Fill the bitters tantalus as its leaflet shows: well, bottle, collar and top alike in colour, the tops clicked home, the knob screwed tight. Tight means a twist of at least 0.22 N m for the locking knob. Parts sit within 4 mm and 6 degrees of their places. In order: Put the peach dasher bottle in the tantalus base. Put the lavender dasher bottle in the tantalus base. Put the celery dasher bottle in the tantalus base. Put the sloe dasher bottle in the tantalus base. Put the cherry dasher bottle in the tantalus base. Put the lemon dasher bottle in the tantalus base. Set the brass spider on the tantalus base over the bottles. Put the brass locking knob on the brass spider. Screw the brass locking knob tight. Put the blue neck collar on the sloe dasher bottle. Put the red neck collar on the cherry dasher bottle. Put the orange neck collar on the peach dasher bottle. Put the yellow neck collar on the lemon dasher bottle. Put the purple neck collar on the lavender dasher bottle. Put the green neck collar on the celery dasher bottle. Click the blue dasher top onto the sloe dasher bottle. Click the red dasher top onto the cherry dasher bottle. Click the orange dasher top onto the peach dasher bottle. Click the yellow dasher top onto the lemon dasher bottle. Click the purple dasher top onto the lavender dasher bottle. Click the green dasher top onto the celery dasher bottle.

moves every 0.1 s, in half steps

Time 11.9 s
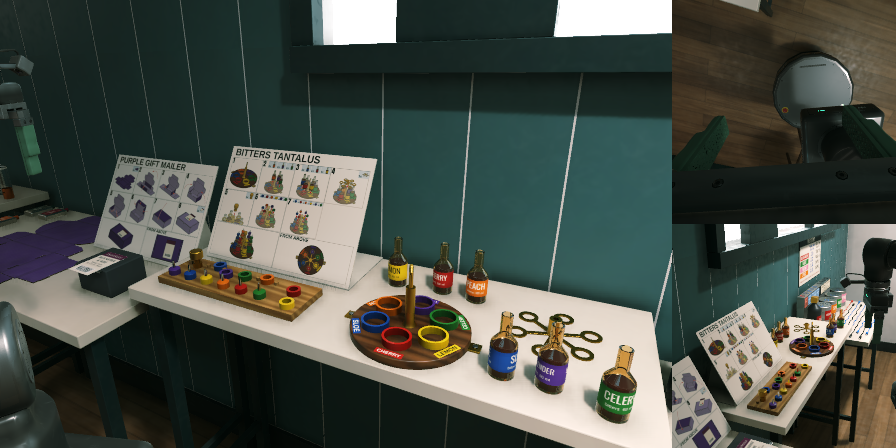C521 R367539419500600500599500485110e404465336

hold
B501498495
B504493483
B507486466
B510479451
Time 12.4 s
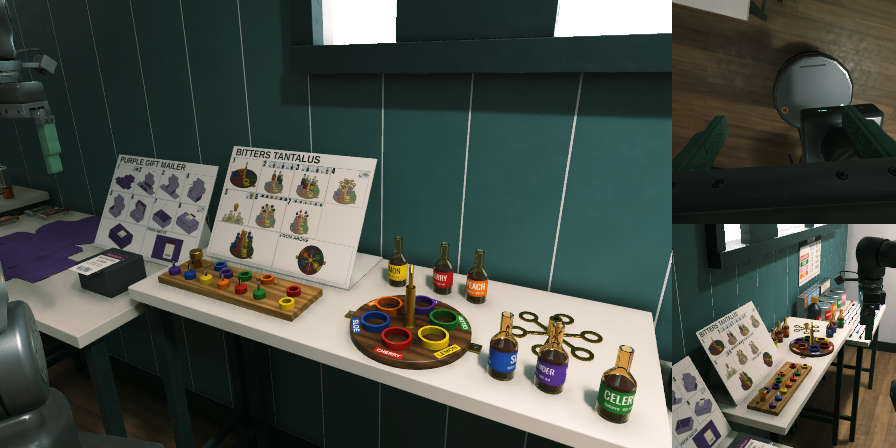C521 R378539422500600500598500478110e408465337

B511475440
B512472434
B512472434
B512474438
B510479447
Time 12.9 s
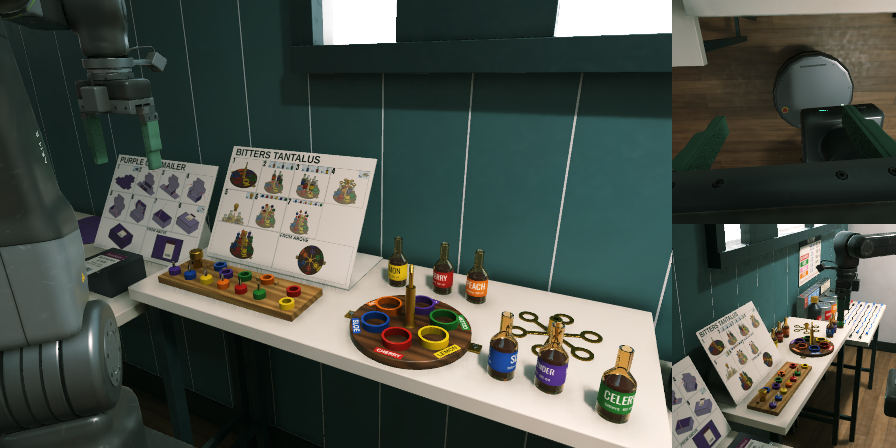C521 R417539428500600500590500456110e425465337

B508484460
B504490477
hold
hold
hold
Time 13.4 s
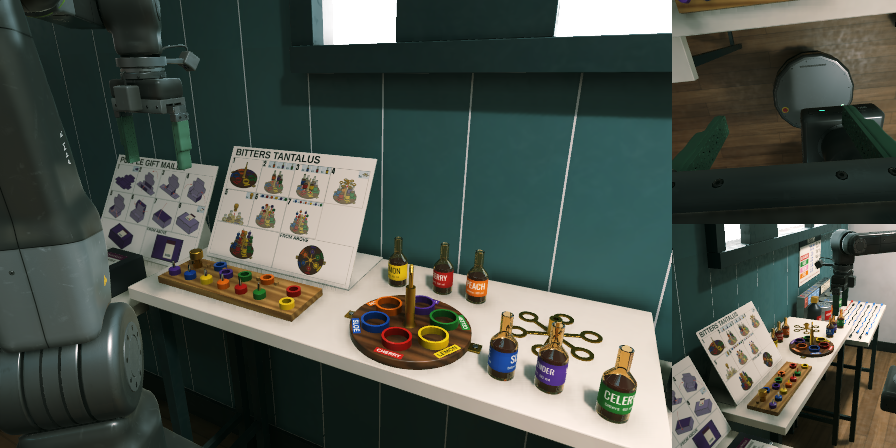C521 R426539427500600500587500451110e430465336

R500500500
hold
hold
hold
R524506506500500500460
R549514511500500500460
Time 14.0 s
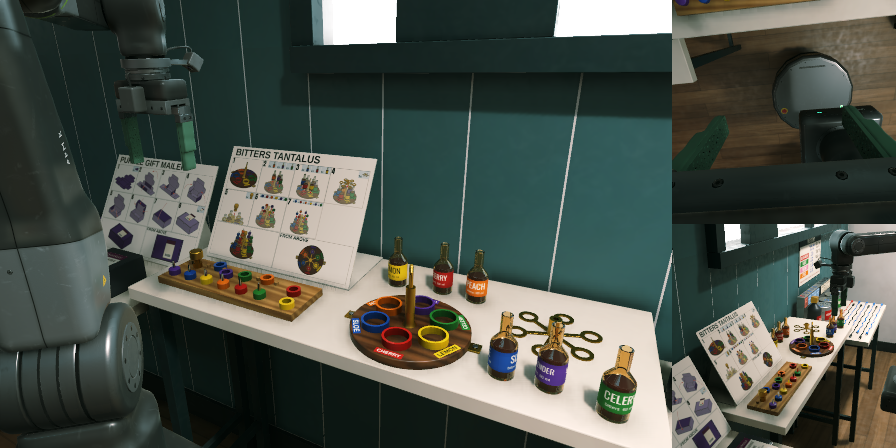C521 R429540428500600500587500451109e430465337

R577524515500500500460
R595528520500500500460
R603530523500500500460
R605530523500500498478
R605528521
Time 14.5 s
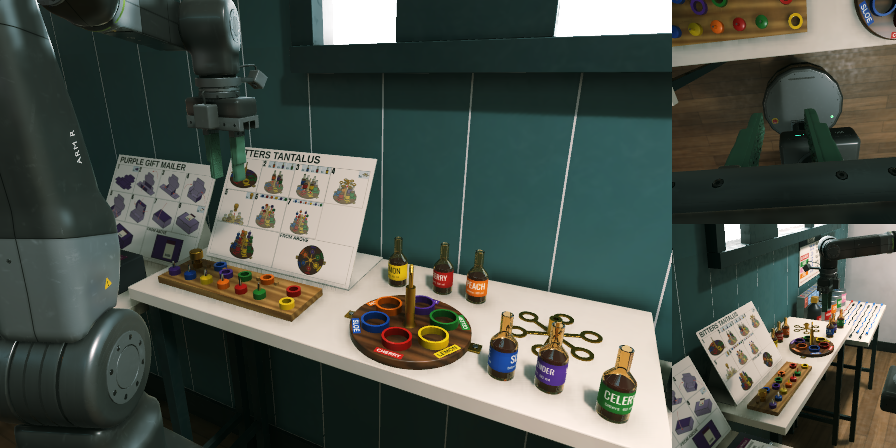C521 R455548434500600500587500451038e428465347

R605528523
R605530523
R605530523
R605530521
R605528523
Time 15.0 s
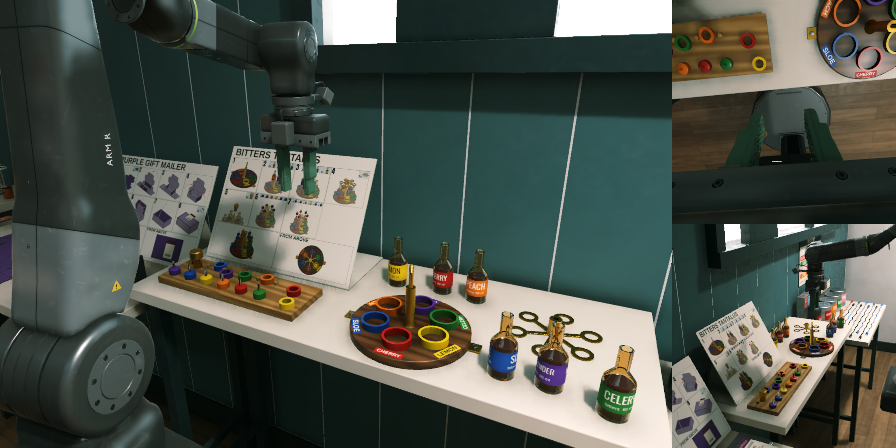C521 R483556440500600500587500451038e435467364

R605528523
R603530523
R603530523
R603528521
R603528521
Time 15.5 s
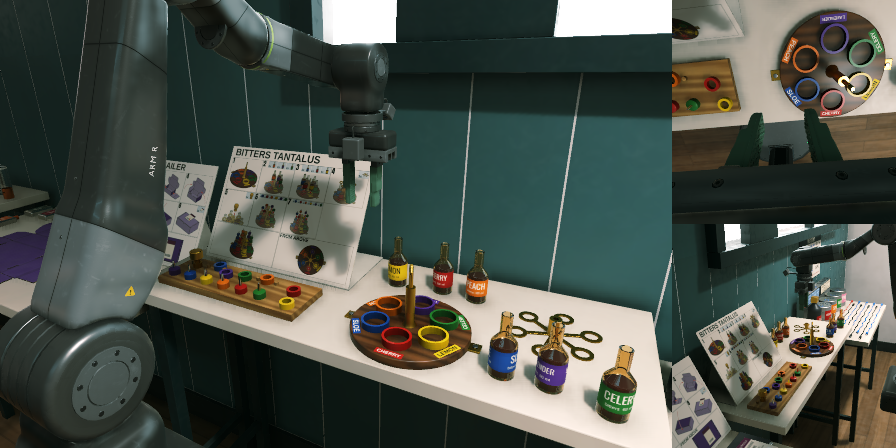C521 R511564446500600500587500451038e450473381

R603528521
R601530521
R601530521
R601528521
R601528521
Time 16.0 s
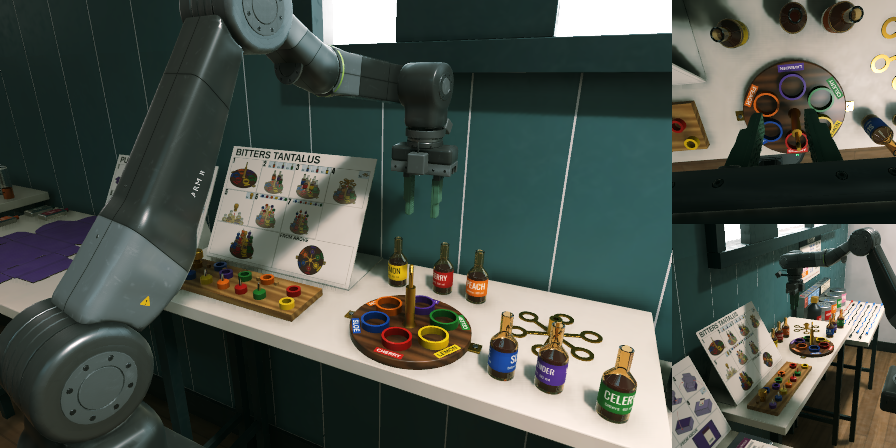C521 R539573452500600500587500451038e469486395

R599530521
R599532521
R595536520
R585540518
R561542512
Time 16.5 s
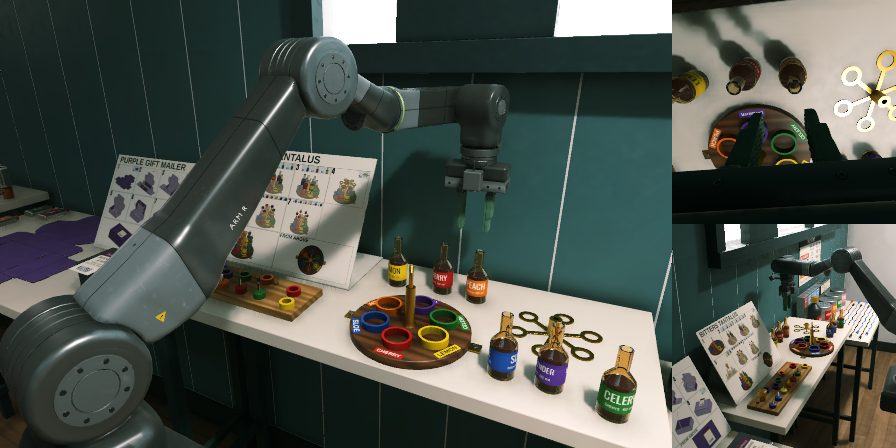C521 R565583458500600500587500451038e488506406

R538538507
R518526503
R504514502
R498506500
R496500500
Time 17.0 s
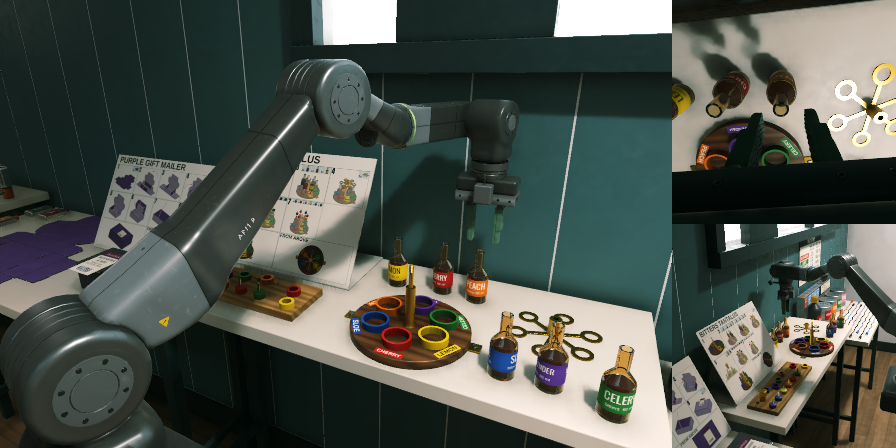C521 R569589459500600500587500451038e493513408

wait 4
R494496498
hold
hold
R498498500
hold
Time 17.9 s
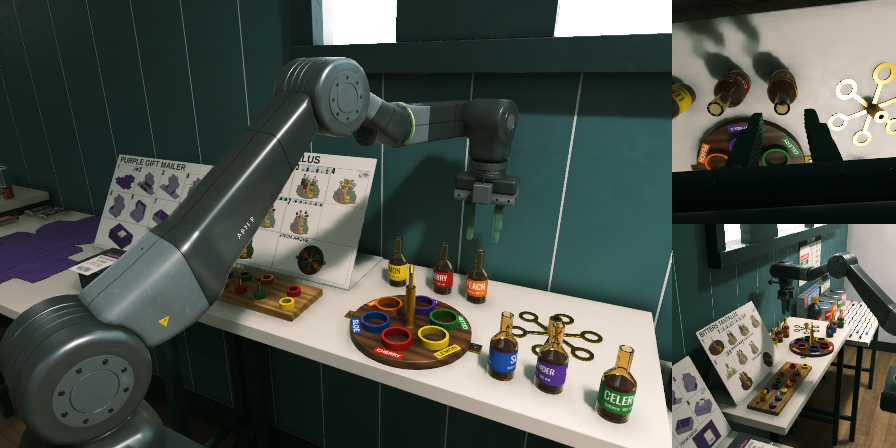C521 R569588459500600500587500451038e493512408

R498500500
R496516500
R496534502
R496546502
R496546500502500500500
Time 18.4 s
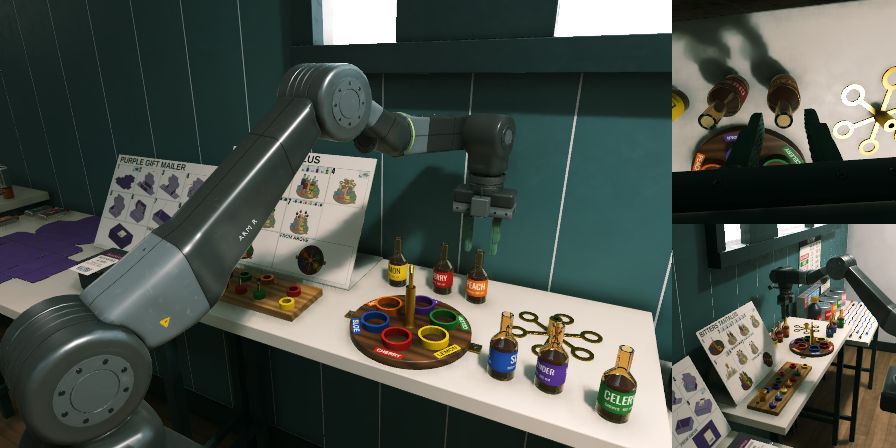C521 R568596459500600500587500451038e493514409

R496536498
R498522498
R498508500
hold
hold
hold
